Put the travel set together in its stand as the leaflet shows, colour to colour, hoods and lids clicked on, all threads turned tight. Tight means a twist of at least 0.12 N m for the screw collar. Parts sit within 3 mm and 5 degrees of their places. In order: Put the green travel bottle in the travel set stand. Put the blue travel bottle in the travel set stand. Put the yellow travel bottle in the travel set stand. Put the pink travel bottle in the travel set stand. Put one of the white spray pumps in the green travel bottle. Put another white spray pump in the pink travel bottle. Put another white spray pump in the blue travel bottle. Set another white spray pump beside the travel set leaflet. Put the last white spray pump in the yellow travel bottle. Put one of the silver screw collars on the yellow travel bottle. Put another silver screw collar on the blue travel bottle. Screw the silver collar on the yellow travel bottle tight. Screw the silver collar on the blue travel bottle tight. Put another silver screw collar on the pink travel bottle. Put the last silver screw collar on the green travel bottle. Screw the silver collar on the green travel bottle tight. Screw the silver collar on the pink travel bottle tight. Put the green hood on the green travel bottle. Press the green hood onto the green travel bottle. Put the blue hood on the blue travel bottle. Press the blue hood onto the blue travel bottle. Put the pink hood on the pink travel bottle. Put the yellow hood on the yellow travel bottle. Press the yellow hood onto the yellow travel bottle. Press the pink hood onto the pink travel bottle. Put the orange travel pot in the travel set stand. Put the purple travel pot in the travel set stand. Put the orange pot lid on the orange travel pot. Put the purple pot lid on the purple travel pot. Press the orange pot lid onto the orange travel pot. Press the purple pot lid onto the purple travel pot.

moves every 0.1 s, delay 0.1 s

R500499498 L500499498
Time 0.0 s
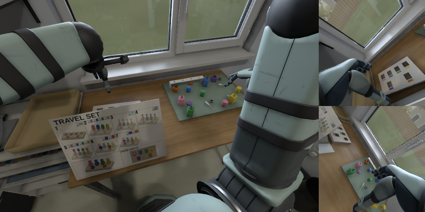C549 R573581341501600499453501588081t513490603i518589604m503590605r489590602e542506289 L448575347501600500547500412081t513510603i518411604m503411605r489410602e444517256 E472549

E511503
E536511
R499499499 E568521
E591528
E596530
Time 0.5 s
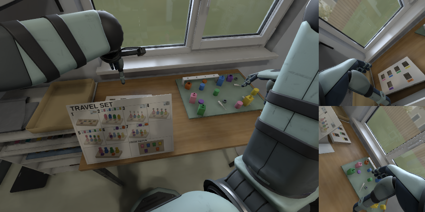C553 R595580323500600499473501596081t513490603i518589604m503590605r489590602e553504280 L474573356501600500527500404081t513510603i518411604m503411605r489410602e451515268 E485553

E577524
hold
hold
hold
hold
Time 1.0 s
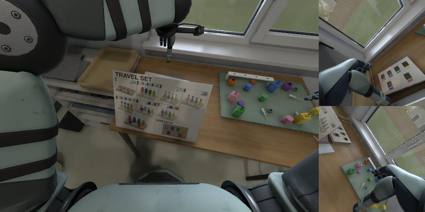C557 R616579296500600499499501600081t513490603i518589604m503590605r489590602e565503265 L508572359501600500500500400081t513510603i518411604m503411605r489410602e463514281 E500557

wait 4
Lr500506501
Li501500500m501500500r500528499
Li502500500r501552479
Lm502500500r502548457
Lr500527459
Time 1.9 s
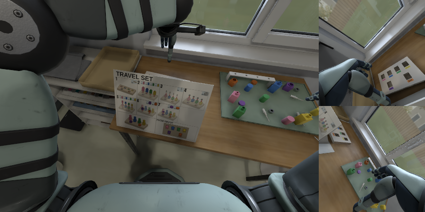C557 R616579296500600499500501600081t513490603i518589604m503590605r489590602e565503265 L509572359501600500500500400081t513510603i519411604m504411605r491440600e463514281 E500557

Lr500505476
Lr501501492
Lr501500495
hold
Rr500495501
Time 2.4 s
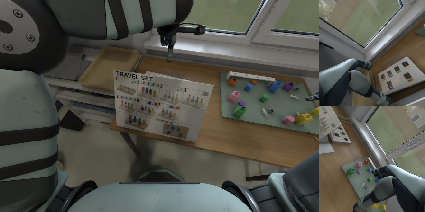C557 R616579296500600499500501600081t513490603i518589604m503590605r489590602e565503265 L509572359501600500500500400081t513511603i520411604m505411605r492467557e463514281 E500557

Ri501500500m501500500r500472498
Ri502500500m502500500r501448478
Rr502453460
Rr501474458
Rr500493476
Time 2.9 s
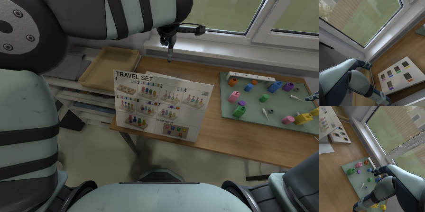C557 R616579296500600499500501600081t513490603i520589604m505590605r491536574e565503265 L509572359501600500500500400081t513511603i520411604m505411605r492467555e463514281 E500557

Rr501499492
Rr500500496
R498504502500497500500t500503501i500494501m500497500
R496513511500492500500t500506501i500491501m500493500r500500497
R495523520500486500500t500509501i500489501m500490500e519509510
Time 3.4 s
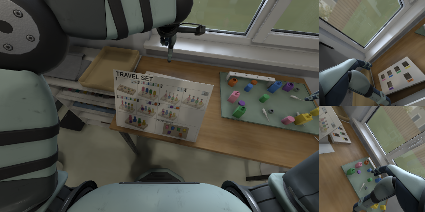C557 R616579296500600499498501600081t513490603i520587605m505589605r491534557e565503266 L509572359501600500500500400081t513511603i520411604m505411605r492467555e463514281 E500557

R494532529501481500500t500511500i500490500m500489500e526512510 L499500500
R492538534501477500500t500511500i500491500m500489500e530518517
R491541536501475499500t500506500i500496500m500495500e530525523
R491542536501475499500t500505500i500497500m500495500e532527520
R491541536501475500500t500504500i500499500m500499500e532531519
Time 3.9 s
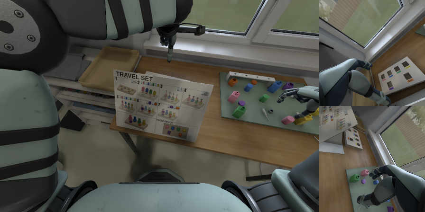C557 R613597311500600499464501593057t513504604i520572605m505574605r491533555e578511273 L508572359501600500500500400081t513511603i520411604m505411605r492467555e463514281 E500557

R491540536501475500500t500510500i500496500m500496500r500500499e529537523
R492541536500475499500t500502500i500499500m500498500r500501500
R492540534500476499500t500506500i500497500m500496500
R493537528501480500500t500497500i500501500m500499500r500500501
R495531519501486500500
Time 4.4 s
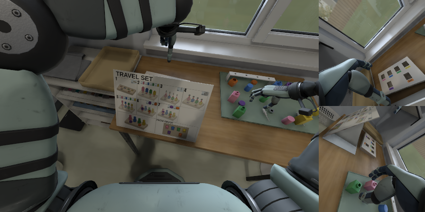C558 R608621332500600499424501565045t513512605i520569606m505570605r491534555e594535286 L508572359501600500500500400081t513511603i520411604m505411605r492467555e463514281 E500557

R497525509m500501500
R498518502501498499500
hold
R499501498
hold
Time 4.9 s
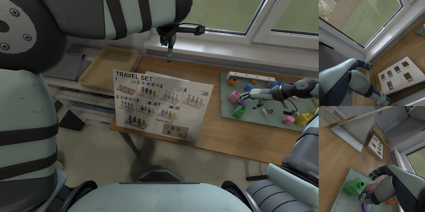C558 R608631336500600500418500558050t513508605i520570606m505570605r491534556e596542289 L508572359501600500500500400081t513511603i520411604m505411605r492467555e463513281 E500557

hold
R499499499
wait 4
R498498498
hold
hold
hold
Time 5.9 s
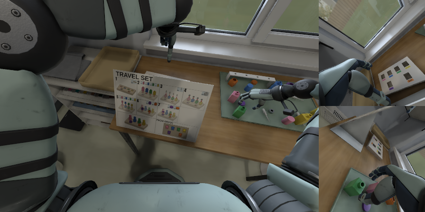C558 R607631336500600500418500558050t513508605i520570606m505570605r491534556e595542289 L508572359501600500500500400081t513511603i520411604m505411605r492467555e463513281 E500557

R496507499499501500500
R494516498499502500500
R494521498
R496520499500501500500t500502500i500499500m500498500
R498518499t500505500i500495500m500495500
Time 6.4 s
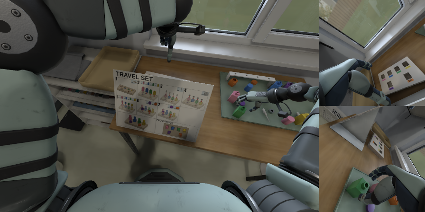C558 R606636335500600499419501559050t513508605i520570606m505570605r491534556e595544291 L508572359501600500500500400081t513511603i520411604m505411605r492467555e463514281 E500557

R499515499
R499509499t500505500i500495500m500495500
Rt500504500i500495500m500495500
Rt500504500i500495500m500495500
Rt500504500i500495500m500495500
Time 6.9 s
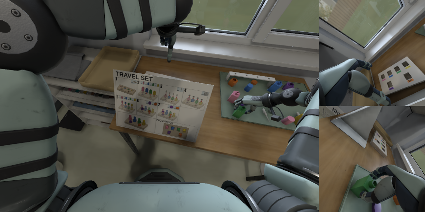C558 R606643335500600499420501560037t513514605i520564606m505564605r491534556e596549292 L508572359501600500500500400081t513511603i520411604m505411605r492467555e463513281 E500557

Rt500499500i500494500m500495500
Rt500503499i500498499m500498499
R499497499t501513498i500495499m500495498r500500498 L497499498t500498501i500504501m500502500
R499486499t502522495i499493498m500493497 L486499497500502500500t500495501i500508501m500505500
R497474499t502523494i499491498m500491497r500500497 L473499495500505500500t500492501i500510501m500508500
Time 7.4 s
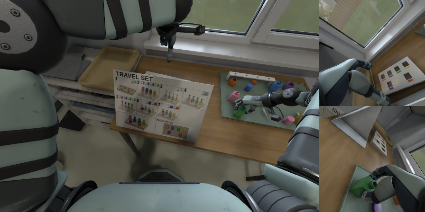C558 R606643335500600499420501560032t513516604i520560605m505560605r491534555e595548292 L508572359501600500500500400081t513510604i520413605m505412605r492467555e461513281 E500557

R490468501500499500500t501522494i499489497m500489496 L458498493500508500500t500490501i500511500m500510500
R481469504500498500500i499488497r500500498 L448498491500509500500t500490500i500510500m500511500
R466475510500496500500r500500498 L443498491500510500500t500489500i500504500m500511500
R451482515500494500500r500500498 L443499491500511500500t500496500i500504500m500505500
R443485519500493500500 L445499492500510500500t500496500m500504500
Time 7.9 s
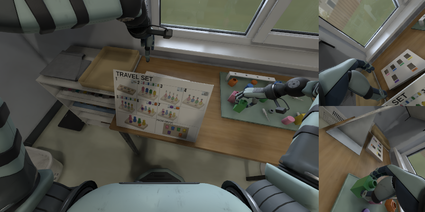C557 R596629339500600499417501556031t513517604i520560605m506560605r491534551e585536294 L484571356500600500485500401055t513495605i520427606m505427605r492467555e435508276 E500557

R441485519501493500500t502522494r500500498 L449498493500509500500t500495500i500503500
R442485518501493500500 L459498493500508500500t500499500i500501500m500501500
R446487517500494500500 L470498494500506500500t500498500i500501500m500502500
R456489514500495501500m499489497r500501498 L484499496t500501500i501500500m500501500
R467491510501496501500
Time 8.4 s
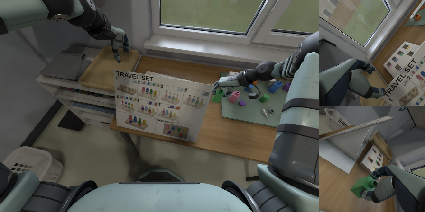C558 R570623347501600499412501547031t513517604i520560605m506560605r491534549e571531297 L464571353500600501472501404050t513492605i520430605m505429605r492467555e420510270 E500557

R483495505
hold
Rr500501499
hold
R500499499
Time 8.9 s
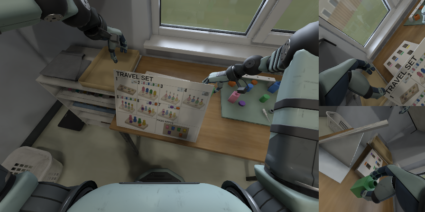C558 R561621350500600500410500544031t513517604i520560605m505560605r491535548e566530297 L463571353500600500471500404050t513492605i520430605m505430605r492467555e419510269 E500557

hold
L499499498
hold
L499498498
hold
hold
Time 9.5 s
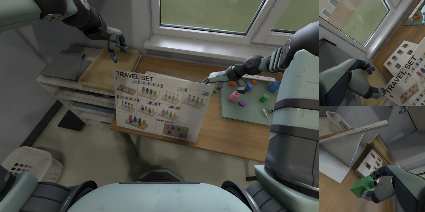C558 R561621350500600500410500544031t513517604i520560605m505560605r491536547e566530297 L463571353500600500471500404050t513492605i520430605m505430605r492467555e419510269 E500557

hold
B503497502
B511489509
B523478519
B534468528
L505502504 B540463532
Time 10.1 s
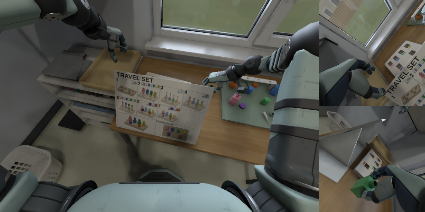C557 R561620352500600501410500544031t513517604i520560605m505560605r491536547e569531302 L463570354501600501471501404050t513492605i520430605m505430605r492467555e422510273 E500557

B541462533
B537465530
B528473524
B516485514
hold
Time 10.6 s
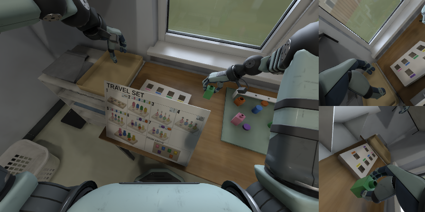C558 R560621350499600500410500544031t513517604i520560605m505560605r491536547e565530295 L462571352500600500471500404050t513492605i520430605m505430605r492467555e417509267 E500557

hold
hold
hold
hold
hold
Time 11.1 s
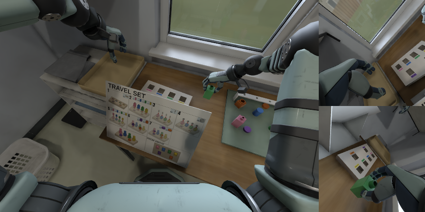C557 R561620351500600500410500544031t513517604i520560605m505560605r491536547e567530298 L463570353500600501471501404050t513492605i520430605m505430605r492467555e419510270 E500557

hold
hold
hold
hold
R485502504
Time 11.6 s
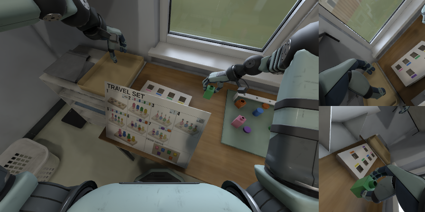C558 R561621350500600500410500544031t513517604i520560605m505560605r491536547e566530297 L463571352500600500471500404050t513492605i520430605m505430605r492467555e419510269 E500557

R469505510
R453507515501500499500
R445508517
R439508519
R439509519501500499500
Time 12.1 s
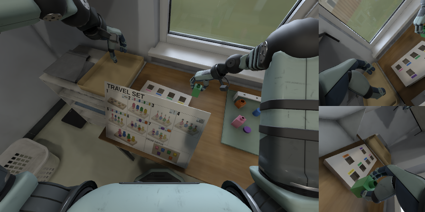C558 R544624356500600500410500544031t513517604i520560605m505560605r491536547e556532299 L463571353500600500471500404050t513492605i520430605m505430605r492467555e419510269 E500557

R443510518
R450512515
R469517509
R487521504
R498515500
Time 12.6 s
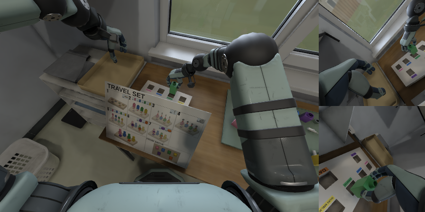C558 R517632364502600501410501544031t513517604i520560605m505560605r491536547e543541304 L463571352500600500471500404050t513492605i520430605m505430605r492467555e419510269 E500557

hold
hold
hold
hold
hold
